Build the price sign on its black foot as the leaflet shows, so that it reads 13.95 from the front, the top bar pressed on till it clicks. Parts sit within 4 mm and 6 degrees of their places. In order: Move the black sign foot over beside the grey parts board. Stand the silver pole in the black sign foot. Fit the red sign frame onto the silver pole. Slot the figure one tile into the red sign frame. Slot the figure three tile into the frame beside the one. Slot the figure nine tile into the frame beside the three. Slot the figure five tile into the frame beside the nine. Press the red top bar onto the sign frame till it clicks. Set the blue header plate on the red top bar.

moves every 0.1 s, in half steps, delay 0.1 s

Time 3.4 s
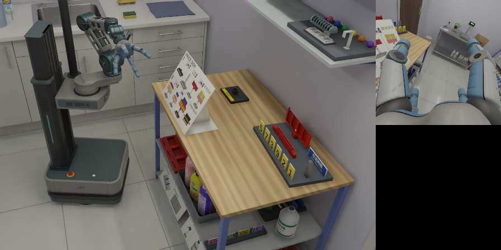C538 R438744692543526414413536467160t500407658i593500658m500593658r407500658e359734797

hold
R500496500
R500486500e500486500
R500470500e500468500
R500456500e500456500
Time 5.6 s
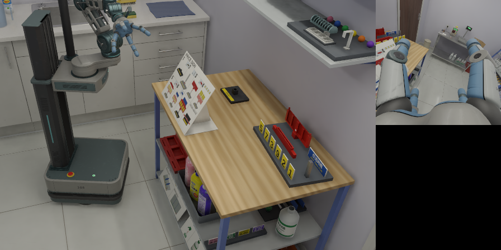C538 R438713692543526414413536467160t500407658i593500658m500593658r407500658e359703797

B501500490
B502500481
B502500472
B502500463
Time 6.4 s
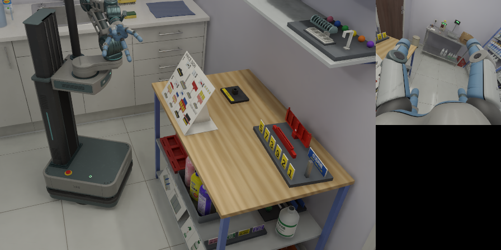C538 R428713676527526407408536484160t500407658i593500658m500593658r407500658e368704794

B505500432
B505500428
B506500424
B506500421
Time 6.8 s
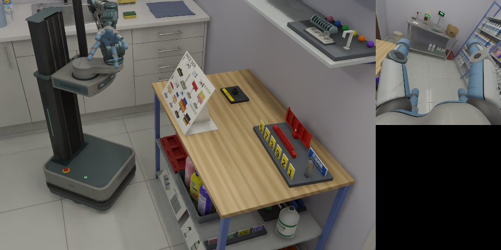C538 R412713660506526404407536504160t500407658i593500658m500593658r407500658e379704788

R499500498 B506500419
R497500499 B506499418
B506499419
B506500421
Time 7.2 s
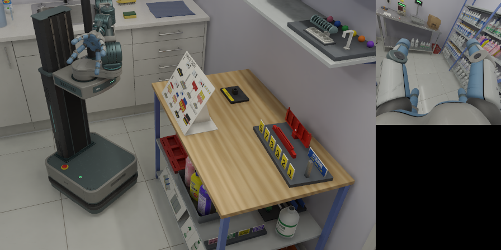C538 R390713645482526405411536527160t500407658i593500658m500593658r407500658e390704778

B506500425
B505500428
B505500431
B505500437
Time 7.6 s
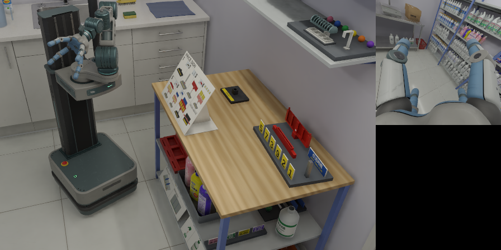C538 R368713637461526412419536546160t500407658i593500658m500593658r407500658e398704767

B505500443
B504500450
B503500457
R502500501 B502500466
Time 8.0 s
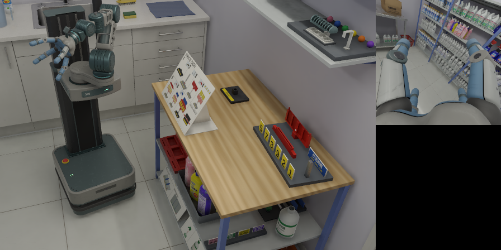C538 R350713635447526419428536559160t500407658i593500658m500593658r407500658e402704756

B502500474
B502500483
B501500492
R500500500 B502500498
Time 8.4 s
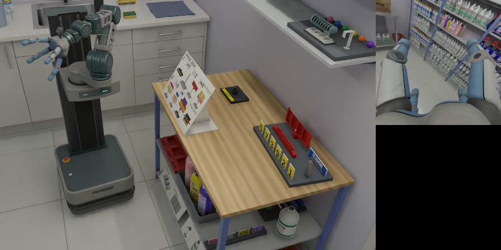C538 R343713634441526423432536564160t500407658i593500658m500593658r407500658e403704752

B508500499
B517500497
B526500494
R502500496 B533500491
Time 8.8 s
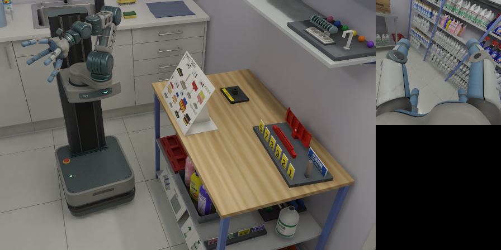C538 R345713630441526424433536564160t500407658i593500658m500593658r407500658e405704748

B540499489
B547499488
B553499489
B558499488
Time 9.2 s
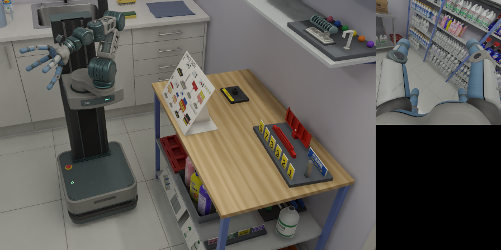C538 R349713613439526426435536567160t500407658i593500658m500593658r407500658e412703730

B562499486
B565499486
B567499486
B569499485
